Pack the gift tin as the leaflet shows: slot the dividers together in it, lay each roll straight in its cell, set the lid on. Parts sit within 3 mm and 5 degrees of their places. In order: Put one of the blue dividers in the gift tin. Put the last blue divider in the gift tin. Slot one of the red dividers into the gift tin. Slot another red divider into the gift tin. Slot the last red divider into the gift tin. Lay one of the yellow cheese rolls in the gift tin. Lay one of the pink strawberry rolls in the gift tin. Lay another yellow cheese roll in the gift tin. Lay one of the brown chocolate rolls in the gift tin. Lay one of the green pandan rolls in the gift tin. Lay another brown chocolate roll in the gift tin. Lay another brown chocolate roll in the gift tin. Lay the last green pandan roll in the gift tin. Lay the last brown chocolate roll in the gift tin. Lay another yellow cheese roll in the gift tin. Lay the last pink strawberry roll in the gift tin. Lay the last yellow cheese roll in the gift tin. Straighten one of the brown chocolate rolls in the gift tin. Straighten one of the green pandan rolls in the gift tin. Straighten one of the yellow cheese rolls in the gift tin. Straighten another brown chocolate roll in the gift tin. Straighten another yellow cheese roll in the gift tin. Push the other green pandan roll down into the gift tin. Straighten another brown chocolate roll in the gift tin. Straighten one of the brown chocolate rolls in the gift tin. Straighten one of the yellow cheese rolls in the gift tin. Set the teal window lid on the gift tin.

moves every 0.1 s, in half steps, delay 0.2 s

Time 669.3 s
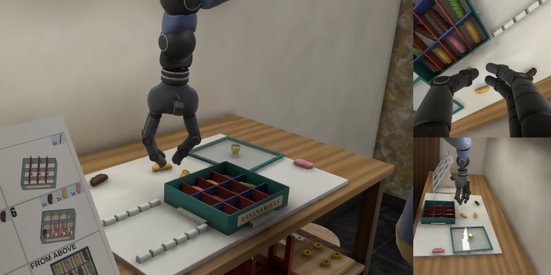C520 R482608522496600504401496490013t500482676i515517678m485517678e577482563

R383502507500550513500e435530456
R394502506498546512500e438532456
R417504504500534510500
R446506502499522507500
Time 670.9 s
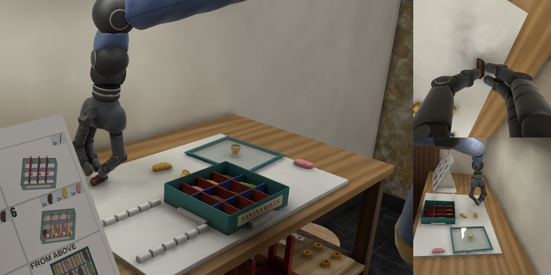C520 R445619525487599507412486545004t500487675i515514677m485513677e555499549

Rt500502500i500498500m500497500
Rt500509496i500492497m500492497
Rt500510496i500492497m500492497
Ri500493498m500493498
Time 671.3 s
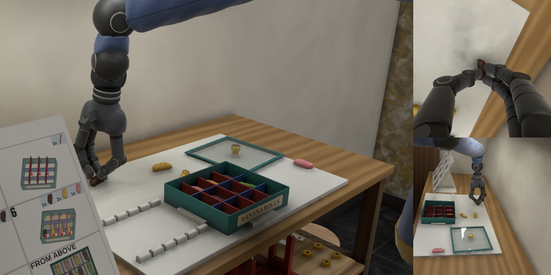C520 R445620525487599507412485545000t500489675i515512677m485510677e555500549

hold
Rt500505498i500496499
Ri500495499m500495498
Rt500505498
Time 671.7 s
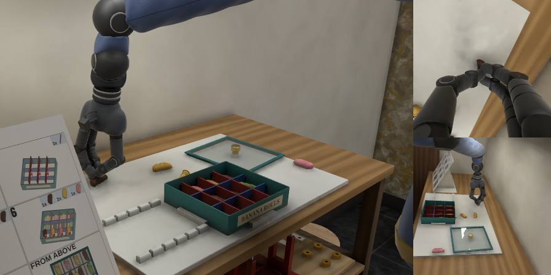C520 R445620525487599507412485545000t500495673i515506675m485505676e555500549

Rt500505498
Rm500495498
Rt500506498i500495498m500494498
R501494498
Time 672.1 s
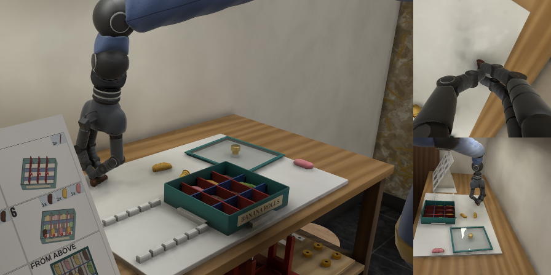C520 R445620525487599507412485545000t500496673i515505676m485505676e555500549

R501472498500494500500e500480500
R507444495500488500500
R529422480499472502500t500506497i500494498m500493497
R563424461496456502500
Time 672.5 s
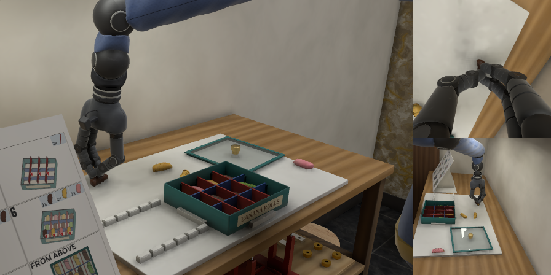C520 R445619525487599506411486544000t500496673i515505676m485504676e555498549

R590440450497448503500e573458550
R605470439497446503500t500507497e579468549
R614492431496446502500e575488547
R614494431496446502500e577490545
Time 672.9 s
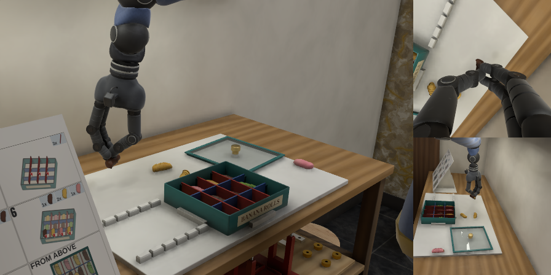C520 R456604519484599502403484519000t500496673i515504676m485504676e567487557

R614498431496444502500e572498542
R614500431497444503500e570500537
R616498430496444505500e568498533
R617500431496444505500e567500529
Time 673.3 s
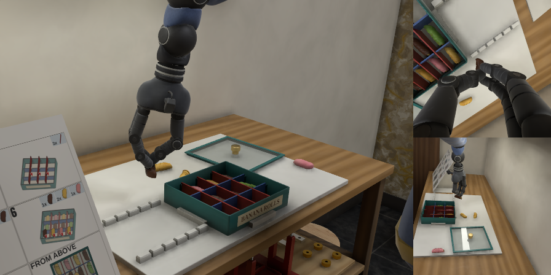C520 R480603505482598494404481480000t500496674i515504676m485504676e582484566

R614500431496446505500e562502525
R610504433499448504500
R589510446499458504500
R563516461499470502500
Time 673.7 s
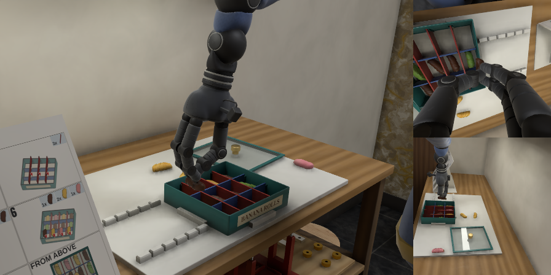C520 R504603491481597486420476445000t500496674i515504676m485504676e595483572

R533516478498484499500
R510506490498494499500
hold
hold
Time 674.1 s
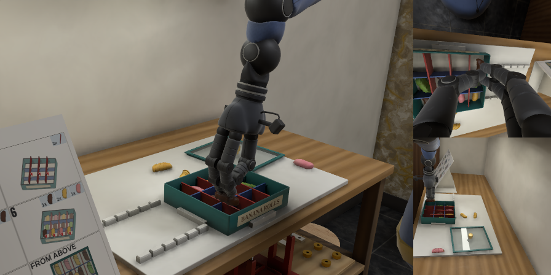C520 R518606483482597482435474429000t500496674i515504676m485504676e601486575

hold
hold
hold
hold
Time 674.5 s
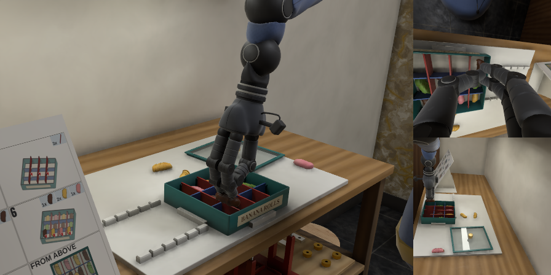C520 R518606483483597481435474428000t500496674i515504676m485504676e601486575

hold
R501524496500498500500
R501548496e496536502
R503558497e493540502
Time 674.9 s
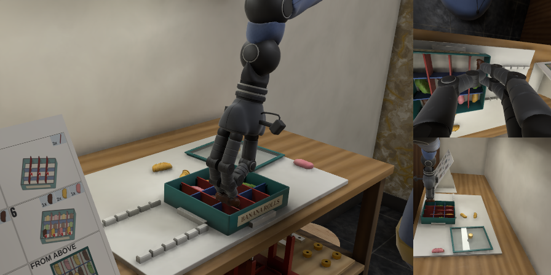C520 R518606483483597481435474428000t500497673i515504676m485504676e601486575

R501546498
R501526498
R503512497
hold
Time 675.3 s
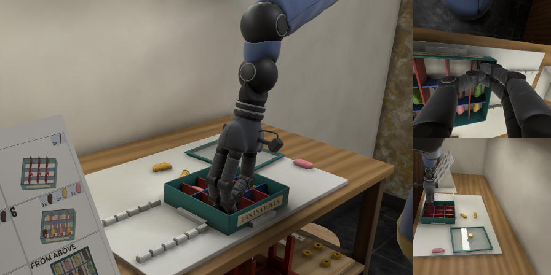C520 R518616482483597480436474428000t500497673i515504676m485504676e599493575

R500500497i500494497m500493497
hold
Rt500505498i500496498m500495498
Rt500498501i500501500m500501500
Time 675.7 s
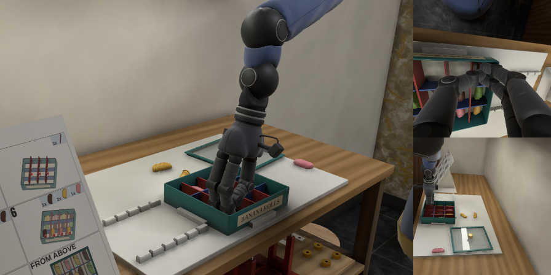C520 R518618482483597480436474428000t500497673i515505676m485504676e599494575

Rt500491502i500507501m500508501
Rt500488503i500509502m500509502
Rt500487504i500509502m500511502
Rt500485505i500509502m500511503
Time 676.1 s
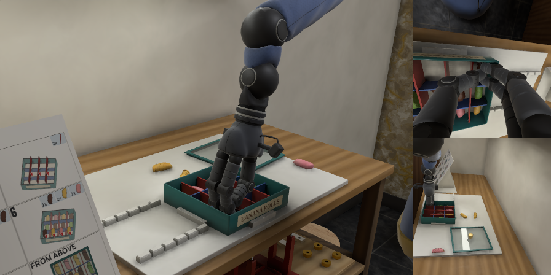C520 R518618482483597480436474428000t500496674i515506677m485505676e599494575

Rt500484505i500510502m500512503
Rt500482506i500510503m500513504
Rt500481506i500510503m500513504
Rt500480506i500511503m500514504
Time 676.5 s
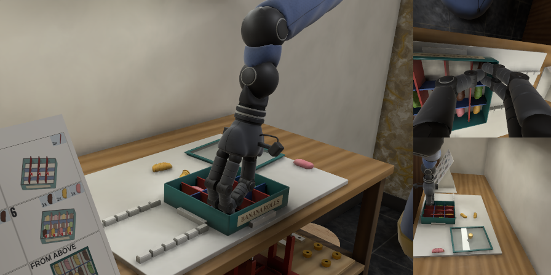C520 R518617482482596480436474428000t500494673i515509676m485508676e600494575

Rt500479506i500511503m500515504
Rt500478507i500511504
Rt500477507i500511504m500516505
Rt500476508i500511504
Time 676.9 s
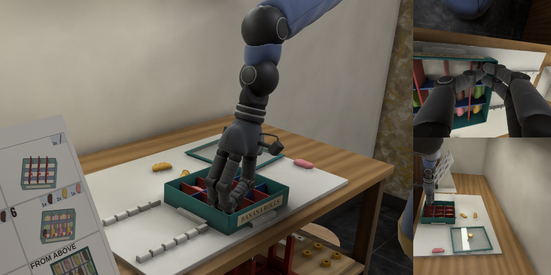C520 R518617482482596480436474428000t500492673i515511676m485510676e600494575

R501504498t500475508i500512504m500516505
R501500498t500474508m500517505
R501500498t500473507m500517505
R501500498t500473507i500511504m500516505
R501498498
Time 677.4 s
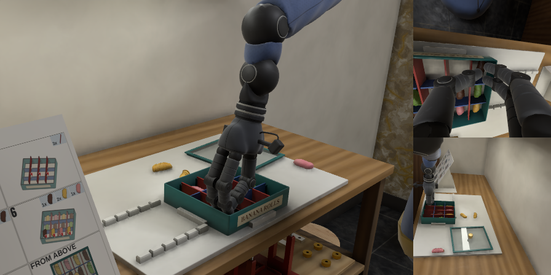C520 R518616482482596480436474428001t500489675i515513678m485512677e600493575

R501496498t500471506i500513503m500519505
R501490498t500471505
R503482500i500512502m500518504
R503474497
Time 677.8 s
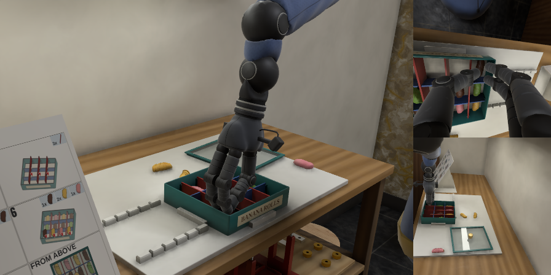C520 R518614482482596480436474428009t500484677i515516679m485515678e600492575

R504470498t500484503i500501500m500505501
R501474498t500513498i500492498m500490497
R500486497t500522496i500490497m500486496
Rt500521496m500488497
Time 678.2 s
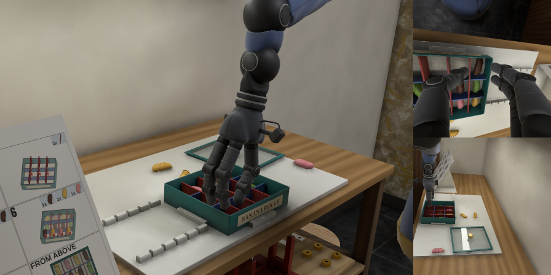C520 R518610482483597480436474428048t500458681i515527681m485531682e601489575

Rt500512497
R497498500500502500500
R486496520500514500500e510494503
R474492544498530499500
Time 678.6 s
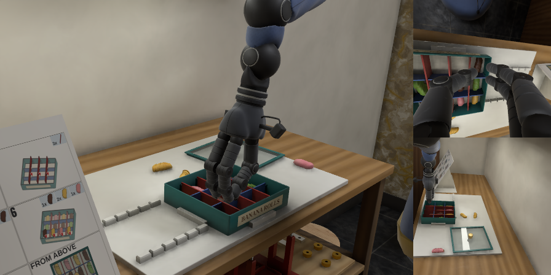C520 R518608482483597481436474428015t500480677i515517678m485518679e601488575

R460492571498552496500
R449498590498570496500
R440498601498578496500e515504504
R439498602499580494500
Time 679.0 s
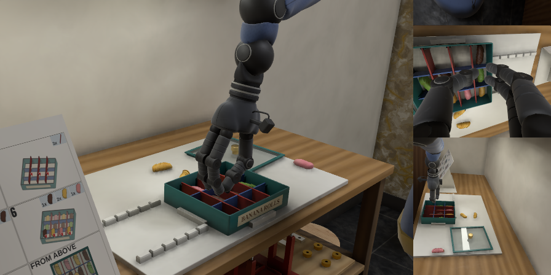C520 R513607491481597483422475443013t500482677i515517678m485517678e604487576

R439496602501580493500
R438496600502580494500e475504492
R439498602502580494500e468500489
R437496601504580493500e456502484
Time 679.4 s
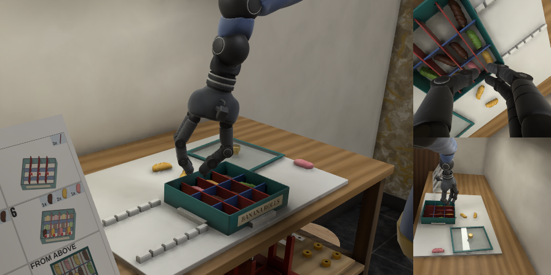C520 R500607513479597494402478495013t500482677i515517678m485517678e604488576

R437498601504580493500e443510478
R439500595505574491500e441512477
R452506577504558493500e444514477
R468514551504540495500e460512482
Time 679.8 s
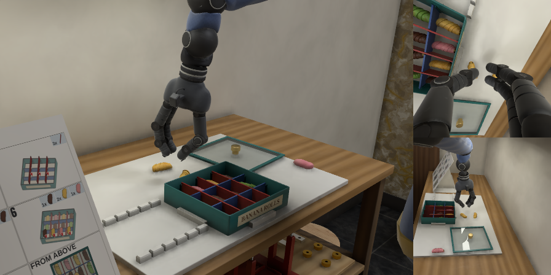C520 R488608535484599505415484550013t500482677i515517678m485517678e595488573

R485508524504520498500e479508491
R495502506
hold
hold
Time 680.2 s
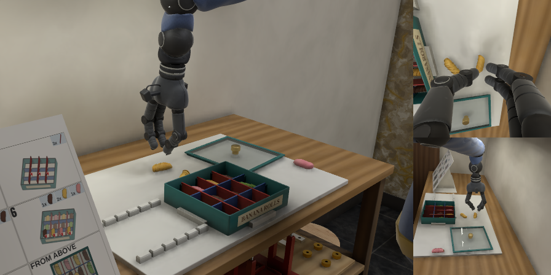C520 R480610548491599510433487573013t500482677i515517678m485517678e587490569

R500520497t500503500i500496500m500497500
R498540496500496500500t500504499i500498499m500497499
R498550496t500503500i500497500m500497500
R497538497502498501500t500504498i500497499m500496498
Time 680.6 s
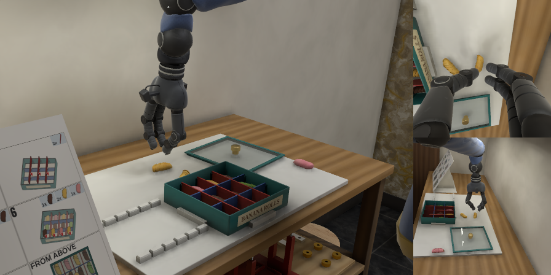C520 R480611548491599510433486573012t500482677i515517678m485517678e586491569

R500522497t500507497i500495498m500494498
R501506498t500499500i500499500m500499500
Ri500501501m500502501
Rt500499502i500499501m500499501
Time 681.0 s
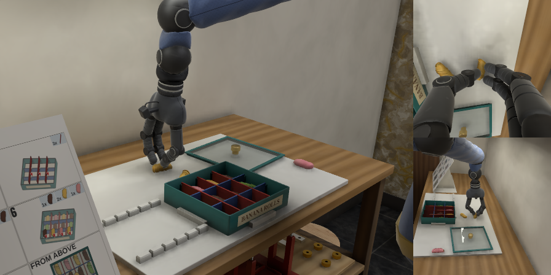C520 R480620548491599510432486572002t500487675i515513677m485512677e585497569

R500498497t500502501i500497501m500496501
Rt500504500i500496500
Rt500505500i500495500m500495500
Rt500505500i500494500m500494500
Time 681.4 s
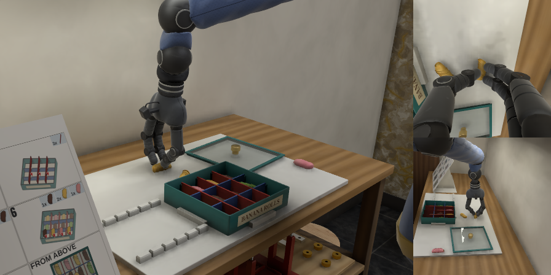C520 R480620548490599511432486572002t500487676i515512678m485511678e585497569

Rt500505500m500493499
Rt500506499i500494499
Rt500504498i500496498m500495498
Rt500509496i500492496m500492496
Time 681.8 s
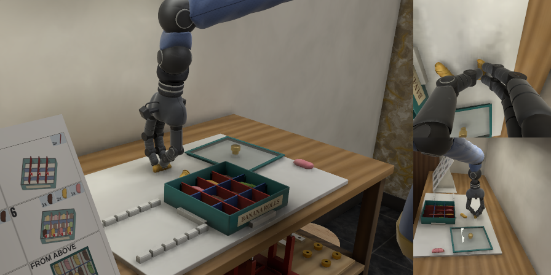C520 R480620548490599511432486572000t500490677i515508679m485508679e585497569

Rt500514494i500488495m500488495
Rt500514493i500488495m500488494
hold
hold
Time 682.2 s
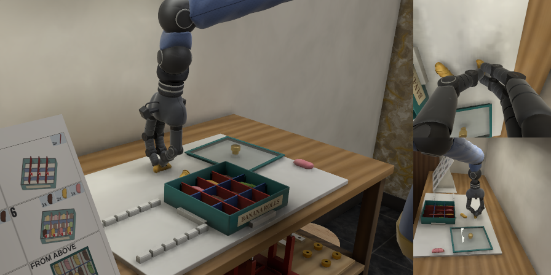C520 R480620548490599511432486572000t500494676i515504677m485503678e585497569

hold
hold
hold
R500474497500494500500
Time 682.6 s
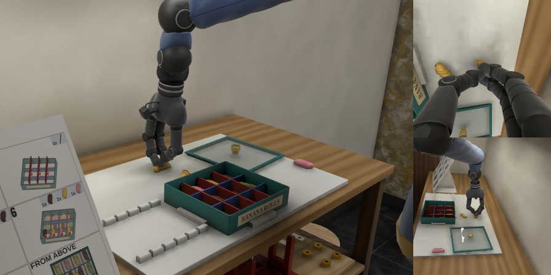C520 R480620548490599511432486572000t500495675i515503677m485502677e585497569

R504448493500484500500
R518424476501464498500m500490496
R538422454501446498500e537442512
R555438431501434498500
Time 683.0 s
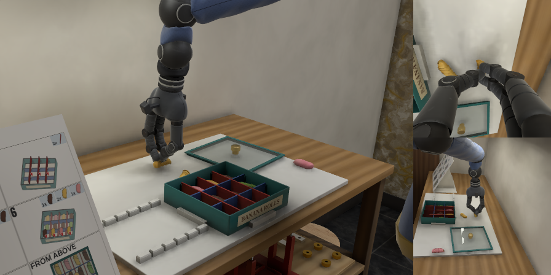C520 R480615548490599510429486568000t500495675i515503677m485502677e587494570

R569466414500430497500
R572488407498430496500e538484513
R573496405498430496500e532484511
R575498404498430496500
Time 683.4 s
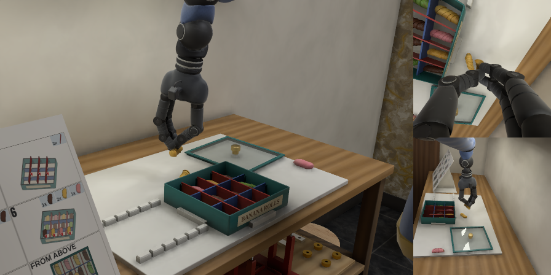C520 R490603535487599506406485532000t500495675i515503677m485502678e595484572

R576498402499428494500
R575500404498428496500e515496504
R573500405498430496500e509492502
R572500407498432496500e498498499
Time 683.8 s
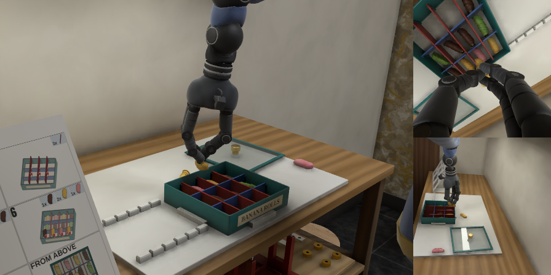C520 R506603515487599500403487482000t500495675i515503677m485502678e600481574

R570504410499436494500e490500497
R555512431498450496500e490508497
R537520453498466496500
R519512474
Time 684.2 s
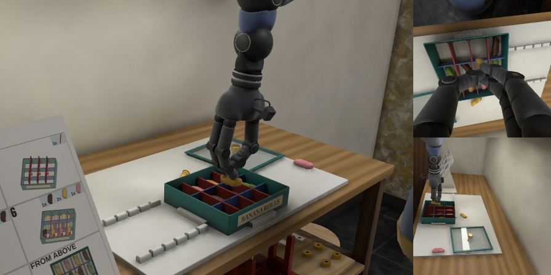C520 R521603497490599495422489438000t500495675i515503677m485502678e599479573

R507506488498494499500
R500498497
hold
hold
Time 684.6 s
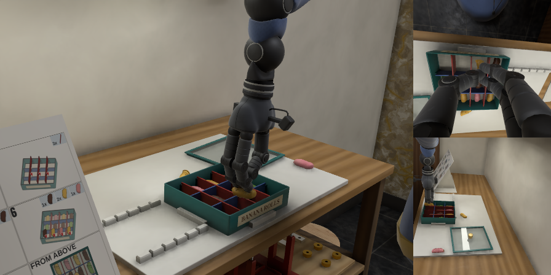C520 R526606490493599493433490427000t500495675i515503677m485502678e598481573

hold
hold
hold
hold
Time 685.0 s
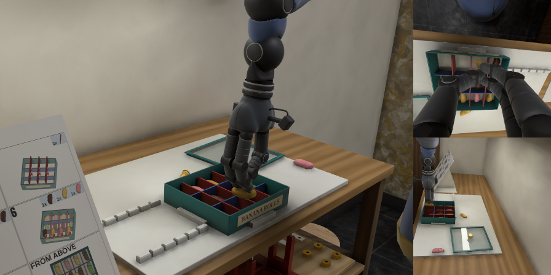C520 R526606490493599492433489426000t500495675i515503677m485502678e598481573

hold
hold
R500524497500502500500
R500548497
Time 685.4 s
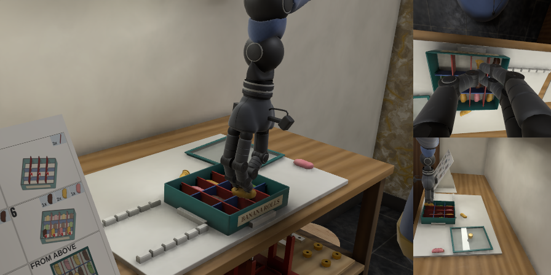C520 R526606490493599492433489426000t500495675i515503677m485502678e598481573

R500558497
R498548499
R501528498
hold
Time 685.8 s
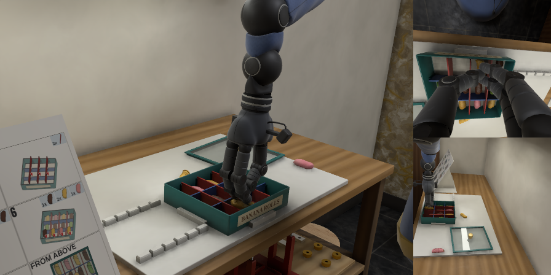C520 R526614490493599492432489427000t500495675i515503677m485502678e596488573

hold
hold
hold
Rt500510496i500493497m500492496
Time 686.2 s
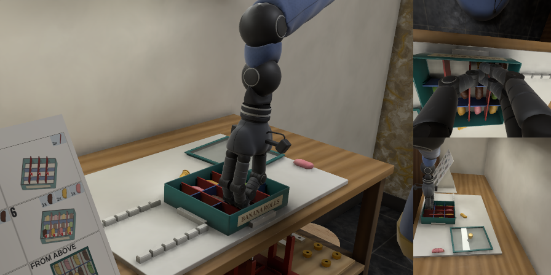C520 R526618490493599492432489427000t500495675i515503677m485502678e596491573

Rt500503498i500499499m500499498
Rt500494500i500507500m500507499
Rt500490501i500510501m500511500
Rt500489502i500510501m500511501
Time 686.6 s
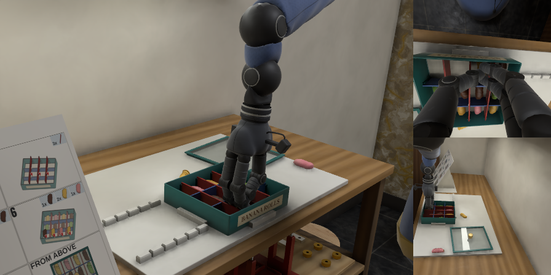C520 R526618490493599492432489427000t500495676i515503677m485503678e596491574

Rt500491502i500509502m500510502
Rt500490502i500509501m500510502
Ri500509502m500510503
Rt500490503i500509502m500510503
